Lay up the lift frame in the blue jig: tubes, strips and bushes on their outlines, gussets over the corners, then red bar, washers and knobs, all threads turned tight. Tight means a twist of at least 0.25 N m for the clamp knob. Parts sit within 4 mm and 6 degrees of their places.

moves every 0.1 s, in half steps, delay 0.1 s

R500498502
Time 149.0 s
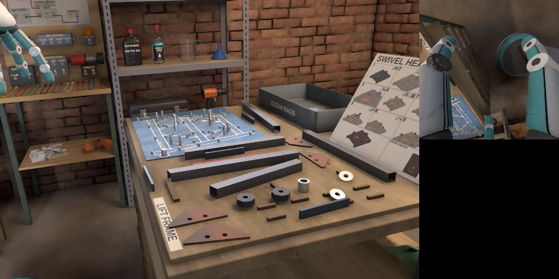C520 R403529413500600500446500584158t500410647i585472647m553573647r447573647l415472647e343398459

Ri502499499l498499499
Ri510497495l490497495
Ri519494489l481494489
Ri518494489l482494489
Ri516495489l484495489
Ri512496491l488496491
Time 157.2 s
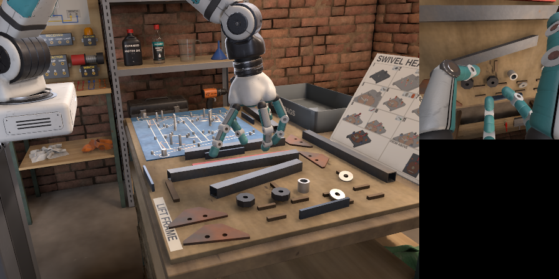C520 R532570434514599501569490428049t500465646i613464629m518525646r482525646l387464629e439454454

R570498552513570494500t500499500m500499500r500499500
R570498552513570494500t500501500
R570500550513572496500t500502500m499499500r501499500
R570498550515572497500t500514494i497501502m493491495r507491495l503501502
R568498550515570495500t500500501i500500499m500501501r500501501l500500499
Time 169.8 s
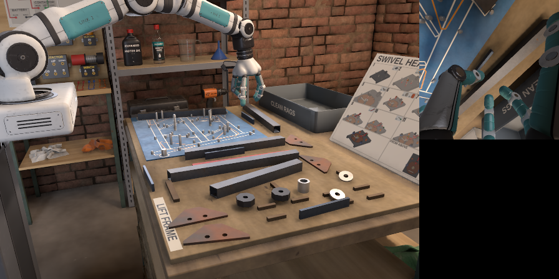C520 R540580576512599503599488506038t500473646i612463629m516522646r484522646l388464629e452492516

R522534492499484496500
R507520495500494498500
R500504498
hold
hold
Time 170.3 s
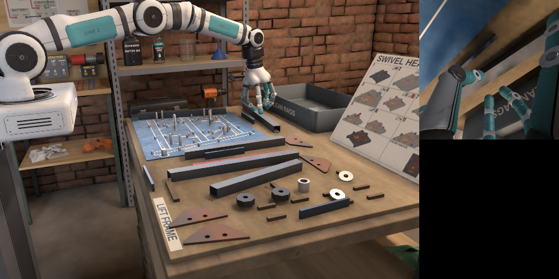C520 R547587575513599503597486521038t500473646i612463629m516522646r484522646l388464629e456503516

R496512497500498500500
R497526495
R499526496
R499518496
R498514498
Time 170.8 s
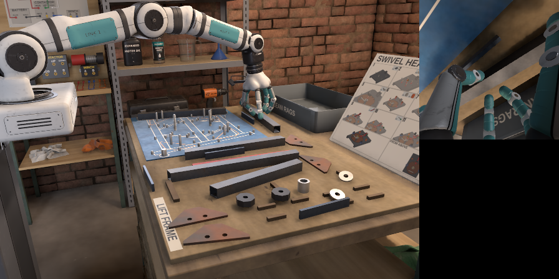C520 R547592574513599503597487522038t500473646i612463629m516522646r484522646l388464629e457506516

R496512497
R496506497
hold
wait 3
R499498496
hold
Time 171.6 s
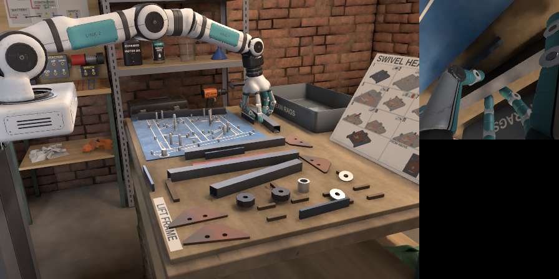C520 R547595574513599503597486522038t500473646i612463629m516522646r484522646l388464629e457507516

R499498496
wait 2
Rt500502500m498498500r502498500
Rt500506500m496495500r504495500
Rt500509500m494492500r506492500
Rt500504500m499498500r502498500
Rt500506497i498501502m497495497r503496497l502500502
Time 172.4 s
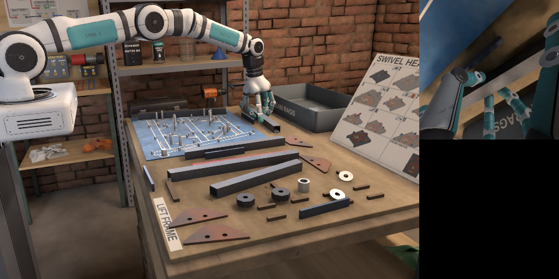C520 R547595574513599503597487522027t500478647i612463629m512517647r488517647l388464629e457507516

Rt500516490i495501504m492488491r508488491l505501504
Rt500525482i494502505m486480484r513481485l506502505
Ri494502505r512481486l506502505
R498486498t500525483i494502505m489480487r511480487l506502505
R498472498i494502505m491480488r509480488l506502505
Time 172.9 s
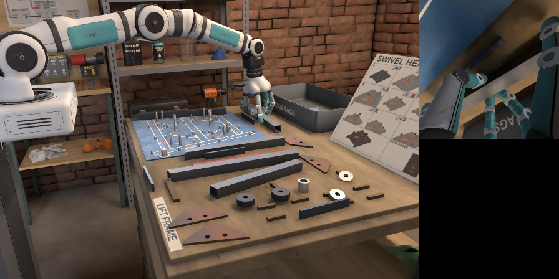C520 R547595574513599503597487522021t500481645i607465634m508516644r492516644l393465634e457507516

R497452495500498498500i494502504m492480488r508481488l506502504
R493430493500496498500i494502504m493480488l506502504
R487418485500490500500i494502504r507480488l506502504
R477420471498478502500i493502504l507502504
R466432455495466503500i493502504m494479488l507502504
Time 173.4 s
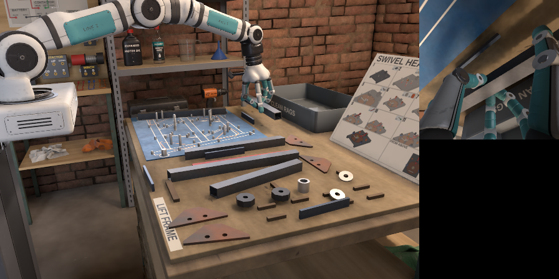C520 R545580572513599503595486528020t500481645i598468641m508515644r492515644l402468641e454491513

R454446440495454503500
R444462428495444503500i495502503r506480488l504502502
R438476421495438505500
R434488418495434505500t500526482m494479487r505479488l503501501
R435494416495432505500
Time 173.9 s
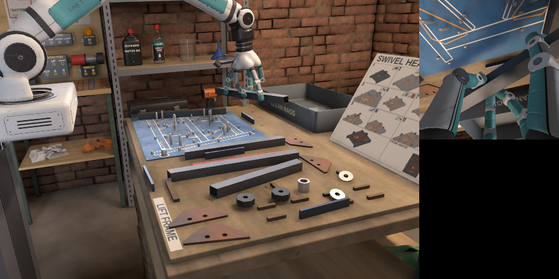C520 R531570554509600505570491571020t500480645i590471645m508515644r492515644l409471645e443466501

R435494416497430504500
R435494414497430504500m496479487r504479488
R433494414497430504500
R435496416499430504500
R436500419499432504500t500527481m497479488
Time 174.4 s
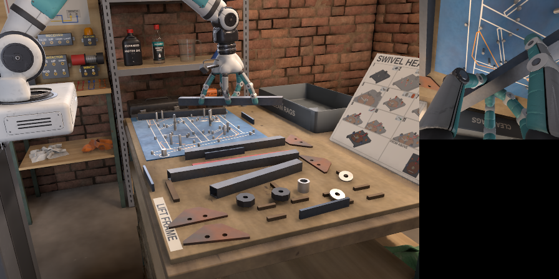C520 R515570534503600506517494598020t500480645i589471645m508515644r491514644l411471645e434454491

R438506421499436504500
R444516428502442502500r503480489
R453532438502448502500
R464542454502462502500m498479489r502479489
R482544476500482500500
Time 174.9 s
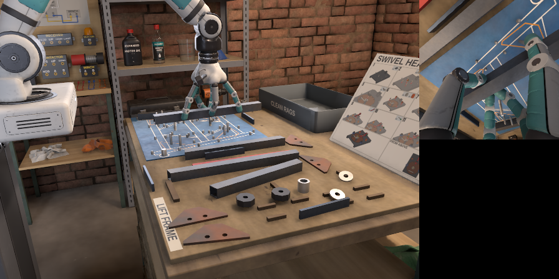C520 R499575514497600507460492591020t500480645i589471645m508514644r491514644l411471645e427447482

R493530493500494500500
R496510497
R498498498
Rm499479489r501479490
hold
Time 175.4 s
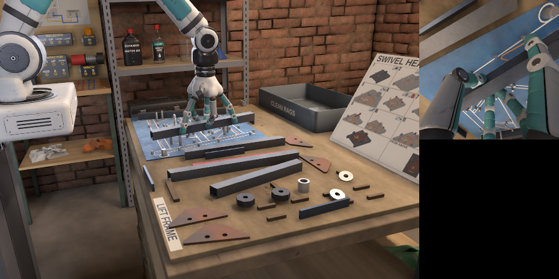C520 R496582511496600507452492588020t500480645i589471645m508514644r491514644l411471645e430448482

hold
hold
Rm500479489r500479489
R500496498
hold
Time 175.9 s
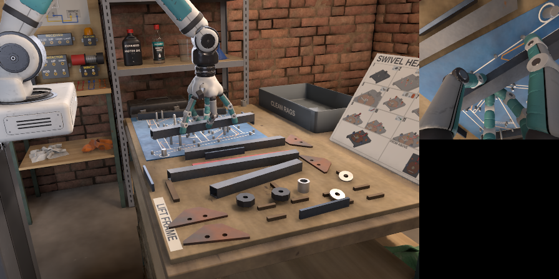C520 R496582511496600507453492588020t500480645i589471645m509514644r491514644l411471645e430448483

R498496498m501479489r499479489
hold
R498496498
R498506500499502496500
R496518499497502493500m502479490r498479490
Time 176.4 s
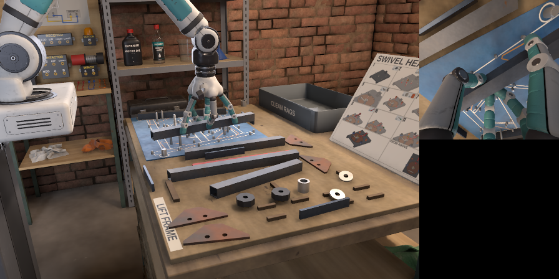C520 R497583511496600507453492588020t500479645i589471645m509514644r491514644l411471645e430448483

R496526499
R498528498
R498524498
R498518498
R498516498t500528480m503479490r497479490
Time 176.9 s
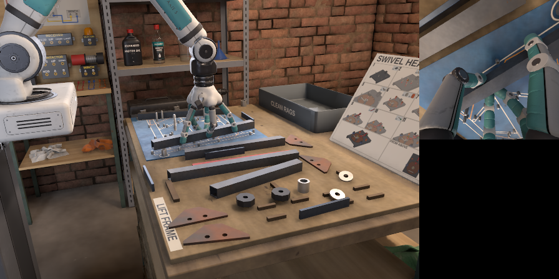C520 R496591511499600506453494588020t500479645i589471645m509514644r491514644l411471645e434451485

R498514498
R498506498
hold
Rm504479491r496479490
hold
R498498498t500523486m500485493r500485493
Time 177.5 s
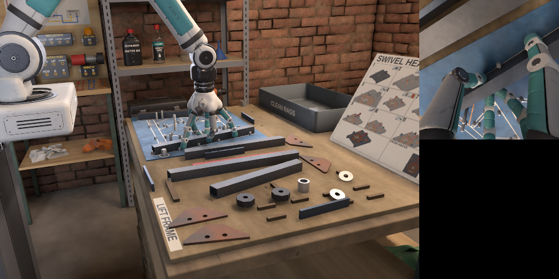C520 R496594511499600506453494588020t500479645i589471645m509514644r491514644l411471645e436453485

Rt500508496m500495498r500495498
Rt500499500m501500500r499500500
Rm501500500r499500500
Rm501500500r499500500
Rt500500499m501500500r499500500
R498494498t500498499m503502499r497502499
R498476498t500494500i508497496m507507500r493507500l492497496
R499458496500504500500t500493501i513496492m508509501r492509501l487496492
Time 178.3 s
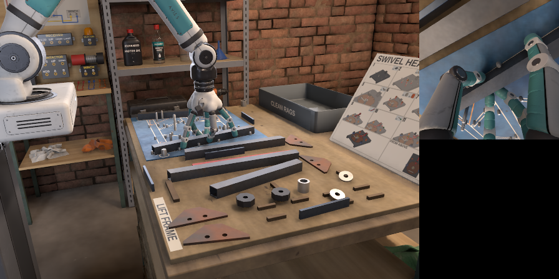C520 R496592511499600506453494588029t500474645i591471645m512517644r488517644l410471645e435452485

R502454488500518500500t500495501i516495489m505507502r495506502l487496492
R506460479500534502500t500499501i514495489l487496491
R510474471501548504500i511496491l491497493
R513488466501558506500l493498495
R513494464501562506500i504499497l495498496
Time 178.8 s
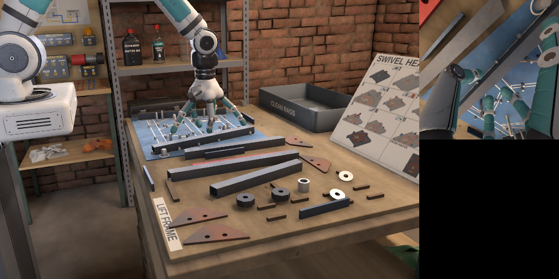C520 R498584506499600507481493598043t500470647i609464632m517524646r483524646l394465634e430448481

R513496462501564504500i503499498
R513498462499566504500l496499497
R513498462499566506500
R513498462501566506500
R513498462501568506500
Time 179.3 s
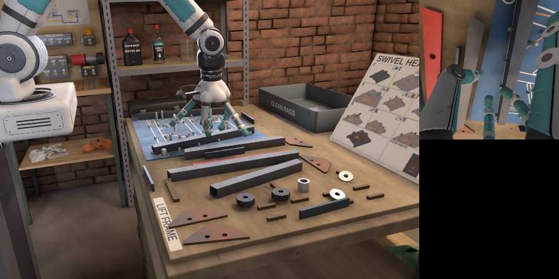C520 R503583495498600508549494587043t500470647i613463629m517524646r483524646l387463629e433449476

R513498462499568506500
R513498462499566506500
R513500462501566506500
R512500459501566506500
R513498462499566508500
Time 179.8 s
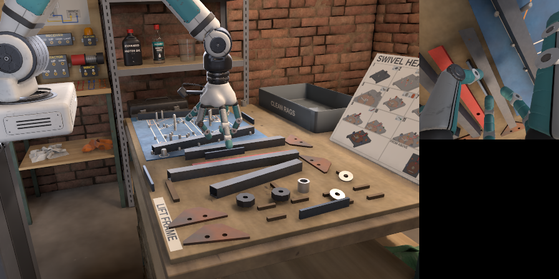C520 R506583486497599510589498545043t500470647i613463629m517524646r483524646l387463629e435450473

R513496462499568508500
R513498462499568506500
R513500462499566506500
R513498462499566508500
R513498464499566508500
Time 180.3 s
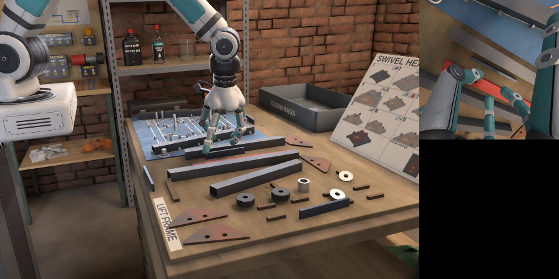C520 R511583475496599511597506476043t500470647i613463629m517524646r483524646l387463629e438452467

R513498462499566508500
R511498461500566508500
R511500461500566508500
R513500464499566508500
R513504466499562508500
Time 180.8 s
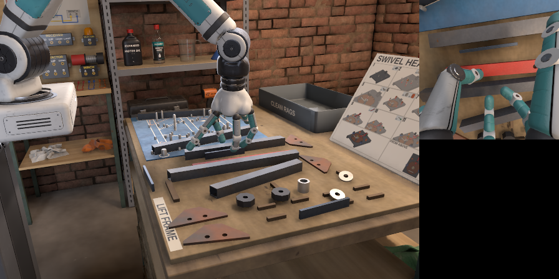C520 R514583465496599513567512427043t500470647i613463629m517524646r483524646l387463629e440454463

R510508467499556508500
R507514475499544506500
R505516483497530504500
R501512492498516502500
hold
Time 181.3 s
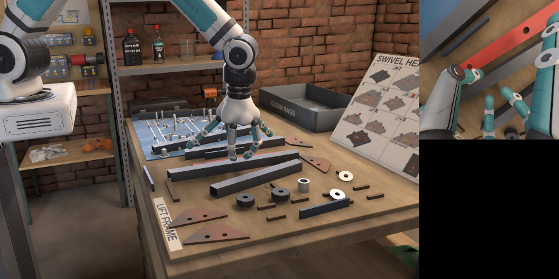C520 R517587459495599513530514406043t500470647i613463629m517524646r483524646l387463629e444457460

hold
hold
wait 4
R498514500
R498532500502500498500
R498534500
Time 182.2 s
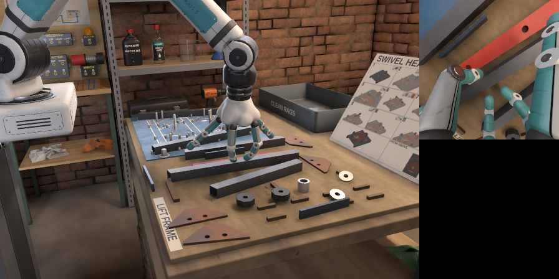C520 R517590459496599513530514406043t500470647i613463629m517524646r483524646l387463629e446459459

R498526498
R498514500
hold
hold
hold
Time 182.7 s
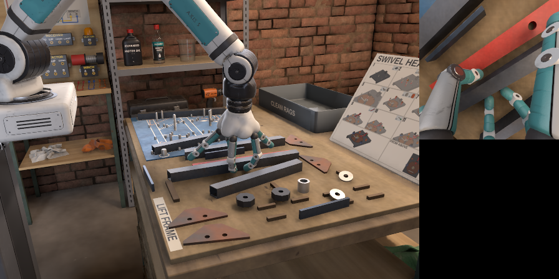C520 R517595459496599514530514406043t500470647i613463629m517524646r483524646l387463629e448461459

Rt500504500m499498501r501498501
Rt500507500m497495501r503495501
Rt500510500m495492500r505492500
Rt500511500m493491500r507491500
Rt500506500m496495500r504495500
Rt500502499m499499499r501498499
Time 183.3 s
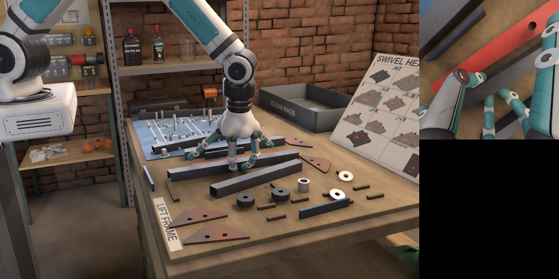C520 R517595459496599514530514406027t500479647i613463629m513518647r487518647l387463629e448461459

Rt500513492i498501501m495491494r506490493l502500502
Rt500522486i496502504m490484489r511483488l505501504
R498490500t500528481i494502505m487480486r513479485l506502506
R498476498t500529480i494502505m488479485r512478485l506502505
R498456500t500529479i494502505m490478485r510477485l506502505
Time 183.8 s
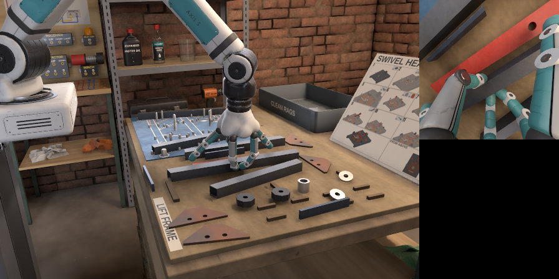C520 R517593459496599514530514406020t500481646i607465634m508516645r492516646l393465634e447460459

R495436503500498500500i494502505m491478486r509477485l506502505
R487424516500490500500t500529479i494502504m492478486l506502505
R474428532498482498500i494502504m492477486r508476485l506502504
R460442547498474498500i495501503m493477486l503501502
R450458560498468498500i494502504r507476485
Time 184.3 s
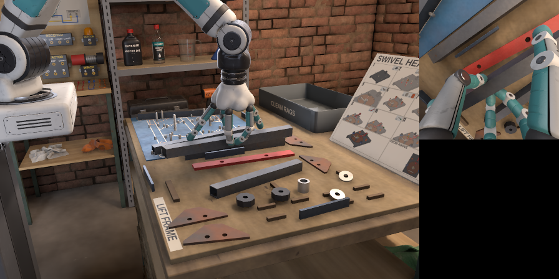C520 R513577464496599512539513409020t500481646i599468640m508516645r492516646l401468640e438452462

R444470569498464498500i494502503m494476486l503501502
R439478572498460498500
R437484575498458498500m495476486r506475485
R436490577498456498500i496501502
R434492579498456498500
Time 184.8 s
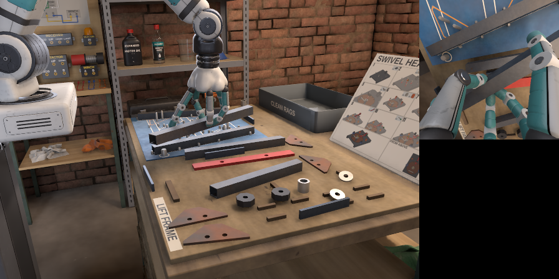C520 R495572486495600508573509433020t500481646i592470644m508516645r492516646l404469642e422443471

R432494579498456498500
R434496581498456500500m496476486r504475485
R434496581500454500500
R434496579500454500500m497476486
R432496579500456500500
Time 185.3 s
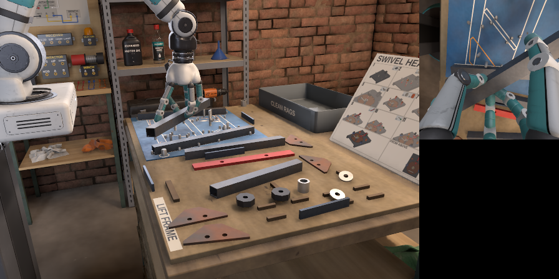C520 R477572508494600503595507470020t500481646i589471645m508516645r491516646l404469642e412439478

R434498579500456500500m498476487r503475486
R437498575500458502500
R439502574500458502500
R440506570500460502500t500530479m499476487r502475486
R443512566502462502500
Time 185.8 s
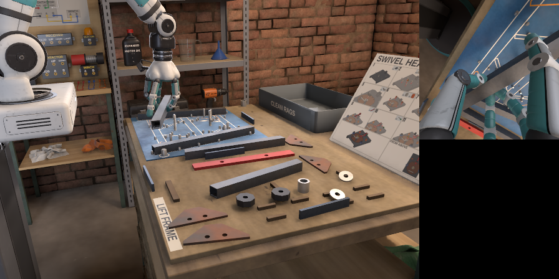C520 R459573530493600498599507511020t500481646i589471645m508515645r491516646l404469642e407439485

R450522562502466502500
R463532544500474502500m500476488r501475487
R479538523500486502500
R493528505m501476488r500474487
R498510498
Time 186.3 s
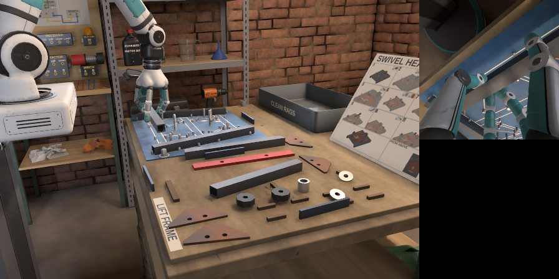C520 R451582540492600496595509530020t500481646i589471645m509515645r491516646l404469642e409442493

hold
R498496498502500500500m502475488r499474487
hold
hold
R498510498
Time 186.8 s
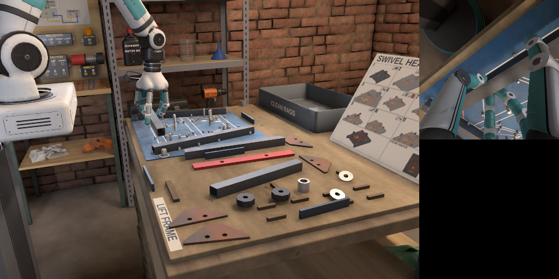C520 R451583540492600497595509530020t500481646i589471645m509515645r491515646l404469642e410442494

R498526498502500498500t500530478m503475488r498474487
R504528499
R512520500502500500500
R512514502t500531478m504476488r497474487
R510512502
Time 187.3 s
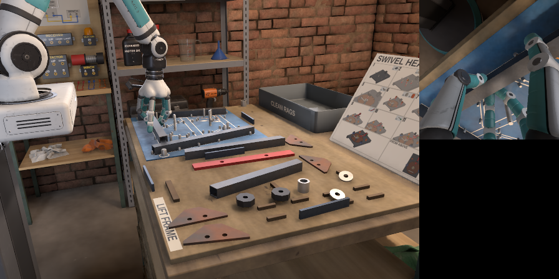C520 R453590541492600498595508530020t500481646i589471645m509515645r491515646l404469642e415446498

R506514501
R502514500m504476489r496474487
R500510500
Rm505477490r495474488
hold
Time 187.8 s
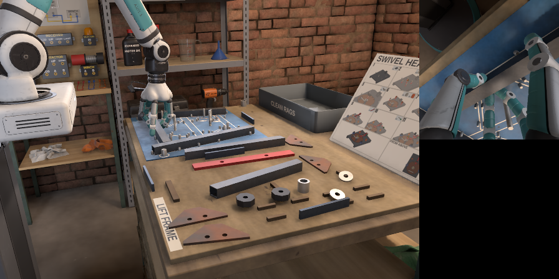C520 R453592541492600499595508531020t500480647i589471645m510514645r490514645l404469642e417447500

hold
R498496498
R498484498t500532477m506477490r494475488
R498472500
R498464500
R498464498
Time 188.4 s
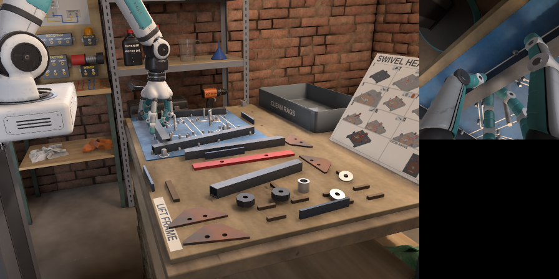C520 R453589541492600498595508531021t500480647i589471645m511514645r490514646l404469642e414445497

R498468498
R500478498
hold
hold
R498496498
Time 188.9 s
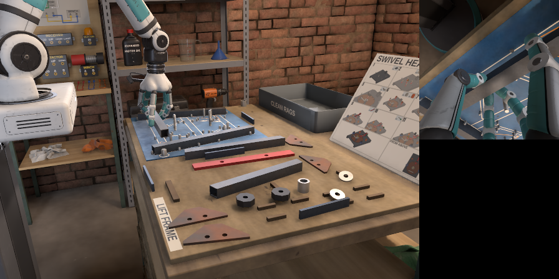C520 R453584541492600498595508530021t500480647i589471645m511514646r489514646l404469642e412443495

hold
hold
hold
R499494496m506477489r494475488
hold
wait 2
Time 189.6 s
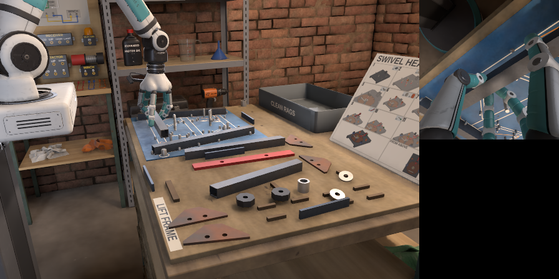C520 R453584541492600498595508530021t500480647i589471645m511514646r489514646l404469642e412443495

R489504494501500496500
R481512490501500494500
R489518492
R504520499
R512520502
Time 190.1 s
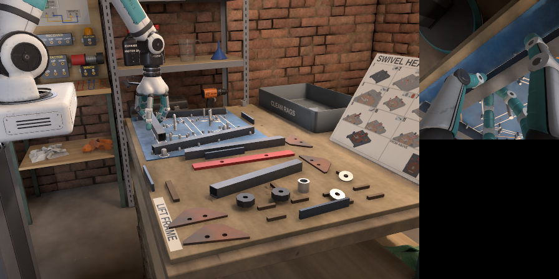C520 R451587540495600499595505530021t500480647i589471645m511514645r489514646l404469642e412443496

R512516502
R506514499
R500514498
R498508498
Rt500533476m506477490r495476489
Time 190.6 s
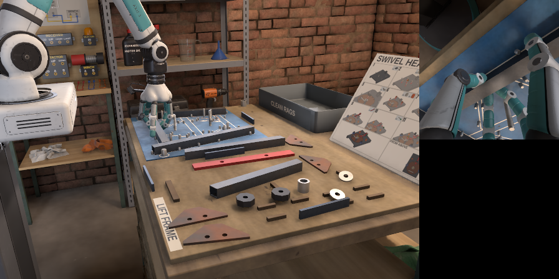C520 R454594541495600499595506530021t500480647i589471645m512514645r489514646l404469642e417447500

hold
hold
R498500498t500518490m502488496r497487496
Rt500499500m500499500r500499500
Rm501500500r499500500
Rm501501500r499501500
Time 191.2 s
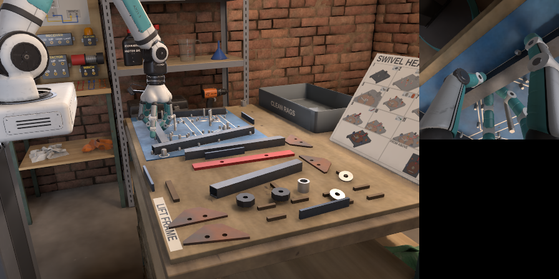C520 R454594541495600499595505530023t500477647i589471645m511514646r489514646l404469642e417447500

Rt500500499
R498496498m501501499r499501499
R498476498t500496499i502500499m504504499r496504499l499500499
R501454496t500492500i512496493m506508500r494508500l491497494
R508440491500506498500t500493500i517494489l490497493
R519434485500514498500t500497500i518494488m503505501r497505501l490497493
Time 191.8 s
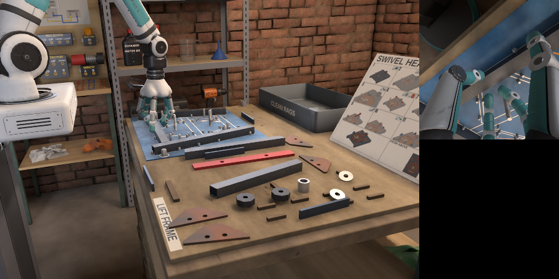C520 R454587540495600499595505530037t500471647i595469642m516520645r484520646l400467640e414445497

R542444473500524500500i512496491m500502501
R562458461498536500500t500501500i508498494l496499497
R574474453496544497500l496499496
R581486448498548498500i503499497l496499496
R586494445498552498500
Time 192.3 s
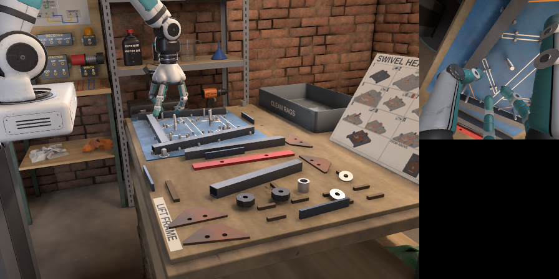C520 R472575530496600500600504494043t500470647i611464631m517524646r483523646l393465634e414442488

R588498445498554498500l498499498
R588498445498552498500
R588498444496552497500l497499497
R586498443496552497500
R586500445499552496500
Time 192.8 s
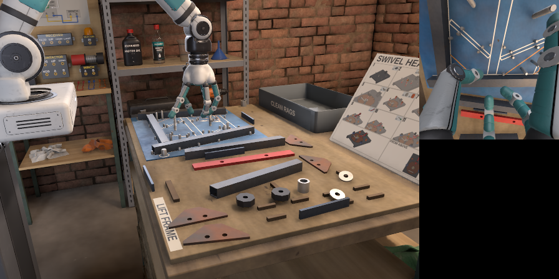C520 R497575515497600499584502445043t500470647i613463629m517524646r483523646l394466635e427447485

R586500445499552496500
R583502447498550498500
R581508448498548498500
R576514451501546496500
R569524456501542496500
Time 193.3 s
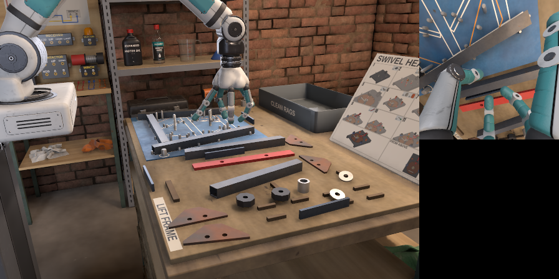C520 R520578501499600500549501413043t500470647i613463629m517524646r483523646l394466636e440455481

R560534461498536498500
R540540473498524498500
R519538485500512498500
R505522495500506498500
hold
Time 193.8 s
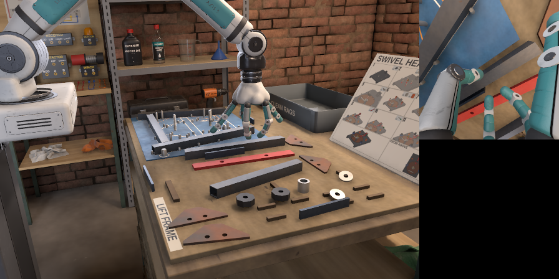C520 R530587495499600500530500405043t500470647i613463629m517524646r483523646l394466636e449463479

hold
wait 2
R498498498
R498506498
R498522500500498500500
R498530502
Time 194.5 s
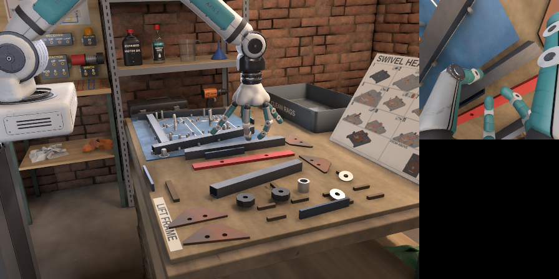C520 R530588495500600500530500404043t500470647i613463629m517524646r483523646l394466636e450464479

R496528499
R491516496
R483506493
R479500492
R479498494
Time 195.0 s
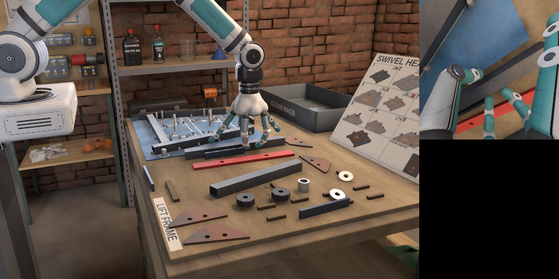C520 R528594494500600500530500405043t500470647i613463629m517524646r483524646l394466636e451465480

R481498494
R481498492
R479500492
R479498494
R483500495
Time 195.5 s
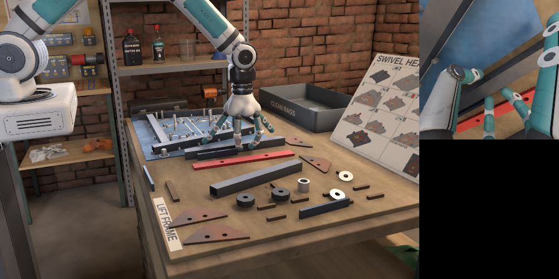C520 R523594493500600500530500405043t500470647i613463629m517524646r483524646l394466636e449463479

R489502494
R495502495
Rr499500501
hold
hold
